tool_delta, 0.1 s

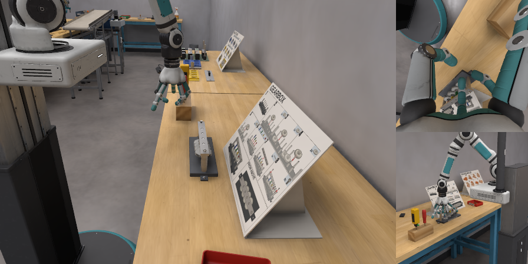R -88 389 1038, 2 100 -1, 97 -2 -25, 39, tips 0 -28 132, 112 -36 129, 16 22 132, -17 22 132, -112 -36 129. Base. Camera 1372, 2 44 90, 100 -3 0

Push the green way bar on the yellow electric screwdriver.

R538462499501501509501t500500500i500500500m500500500r500500500l500500501
